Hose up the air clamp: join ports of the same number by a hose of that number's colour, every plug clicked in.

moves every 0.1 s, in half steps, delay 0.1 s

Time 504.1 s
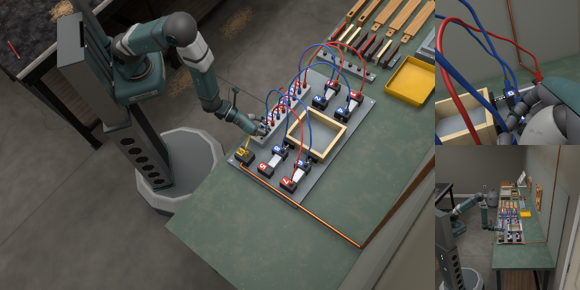C560 R499797430581556518528491404000t519536605i521554607m506543572e441685450

R500528502m500500497
R499534504502500500500m500500497
R499536504m500500497
R497530506m500500497
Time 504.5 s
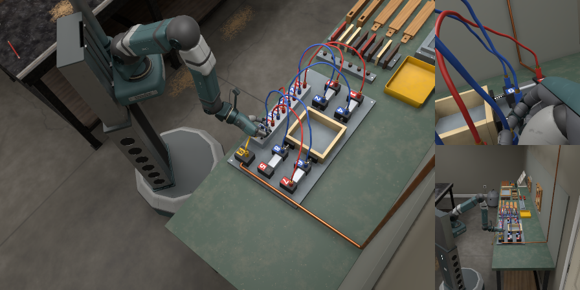C560 R499799430582555518528490404000t520538603i519554606m506543568e443688449

R497530506
Rm500500497
hold
R497526504t500513495i503485493m500500498
R498516502502500502500t499507498i501491496m500500501
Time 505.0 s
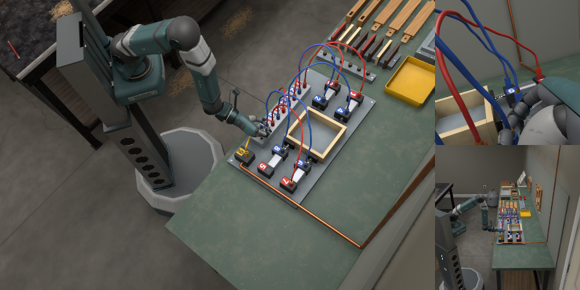C560 R499799430581555518528490405000t520538603i519555606m506543565e443688449

R496502499500502500500t498497503i499503500m500500506
R483494495500504498500t497490504i498512501
R465484492502506498500t497489504i498513501m500500504
R450462493507508507500t498489503i498511501m500500502
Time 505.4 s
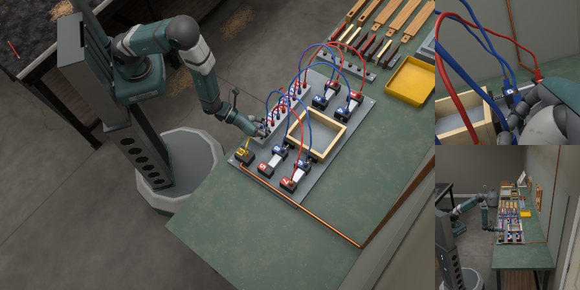C560 R498798429581556517527490404001t519535605i518558607m506543569e441687449

R448444497511506516500t500495500i500504501m500500504
R457440503514504523500t500499499
R467444504517504529500i500499500
R470448507519502532500
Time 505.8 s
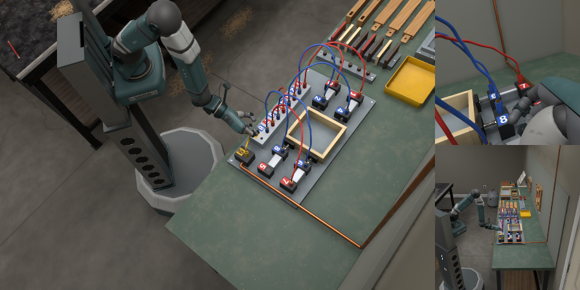C560 R487788429576563518523500403016t517525607i517568608m506543573e429671453

R470450511519502532500
R471454523519500532500
R473462540519496532500
R481482564517488529500
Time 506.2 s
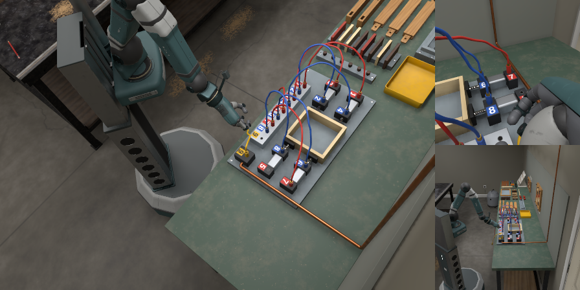C560 R479777433558576529519521404015t517526606i517568608m506543574e406652467

R489500583516482527500
R500520593510478522500
R509534597507476516500
R513542600504474511500
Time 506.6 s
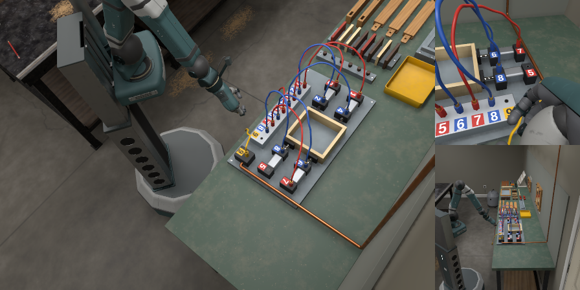C560 R476777448541582541525533409015t517526606i517568608m506543574e404650472

R512544602503474507500
R512546602502474500500
R513550600501474496500
R512560593499474494500
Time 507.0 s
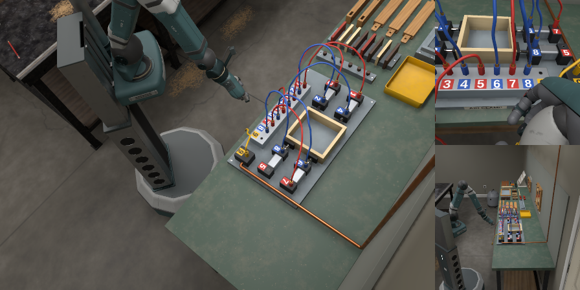C560 R478786469528582549540537416015t517526606i517568608m506543574e413654475

R509572587499476492500
R508584572501482484500
R506594558501486474500
R503600541500490467500
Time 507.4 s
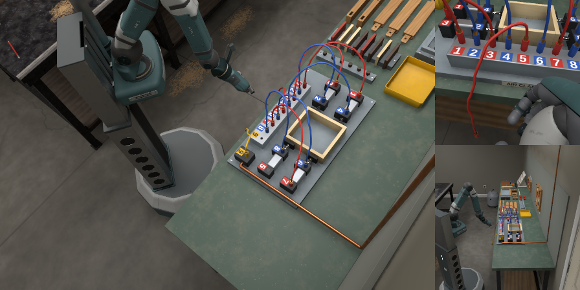C560 R480804488526580553558531425015t517526606i517568608m506543574e437670482

R500606524500494465500
R498608510501498470500
R500610502501500474500
R498610500499500482500
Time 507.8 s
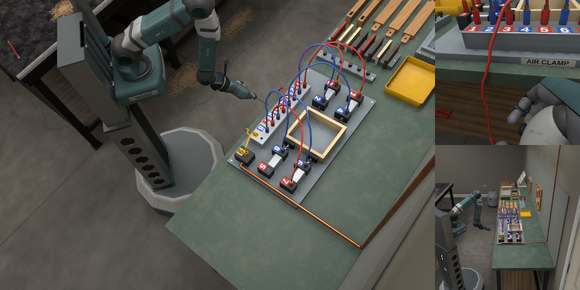C560 R481823493539574554566519427015t517526606i517568608m506543574e454694483

R498610498500500488500
R499608496500502490500
R499606496499502492500
R501606496499502492500
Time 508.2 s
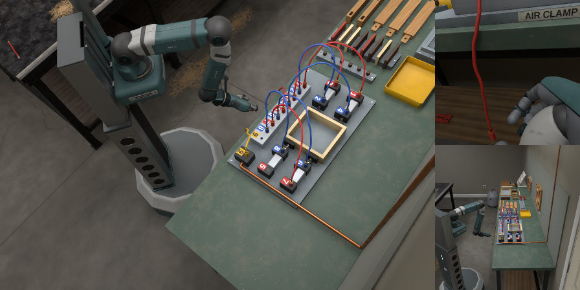C560 R481850492548569554567511427015t517526606i517568608m506543574e462732483

R501606496499502492500
R501600496499502494500
R499588496499502494500
R499566496
